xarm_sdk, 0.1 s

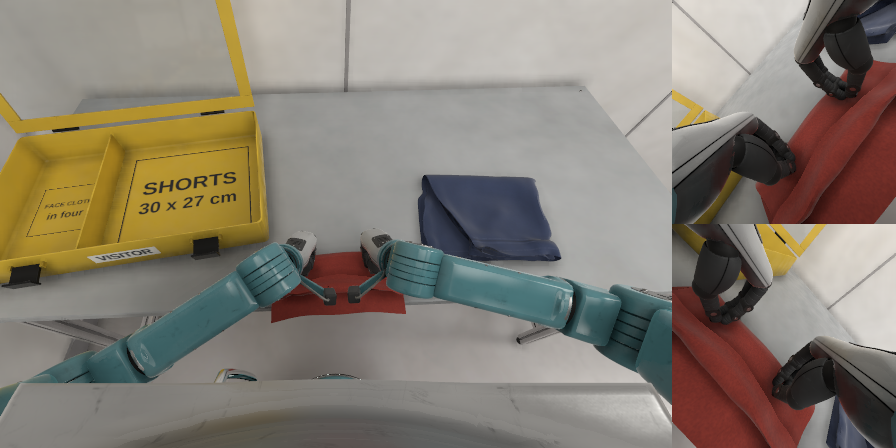R 380 -73 20, -3 -1 -100, 98 21 -3, 0, tips 15 42 123, 21 53 125, 4 54 124. L 375 61 20, -3 0 -100, -99 15 3, 0, tips 15 -42 123, 21 -54 125, 4 -53 124. Base. Head 0 58. Camera 119 0 602, 53 0 -85, 0 -100 0
right.set_servo_cartesian([380.2, -73.4, 20.1, -178.2, 0.2, 102.1])
right.set_gripper_position(0)
right.move_thumb(14.7, 41.7, 123.0)
right.move_index(20.8, 53.1, 124.8)
right.move_middle(4.0, 53.6, 124.5)
left.set_servo_cartesian([375.0, 61.3, 19.5, 178.5, -0.1, -98.7])
left.set_gripper_position(0)
left.move_thumb(15.1, -42.3, 123.0)
left.move_index(20.6, -53.6, 124.8)
left.move_middle(4.4, -52.6, 124.3)
base.move(0.0, 0.0, 0.0)
head.move(0.0, 58.0)

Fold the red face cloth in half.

right.set_servo_cartesian([376.9, -75.0, 17.6, -177.5, 0.0, 102.1])
right.set_gripper_position(18)
right.move_thumb(15.2, 37.8, 124.0)
right.move_index(20.8, 56.2, 124.8)
right.move_middle(4.0, 56.6, 125.0)
left.set_servo_cartesian([372.2, 62.3, 18.0, 177.3, -0.3, -98.7])
left.set_gripper_position(14)
left.move_thumb(15.1, -38.3, 123.5)
left.move_index(20.6, -56.5, 124.7)
left.move_middle(4.4, -56.6, 124.8)
base.move(0.0, -0.2, 0.0)
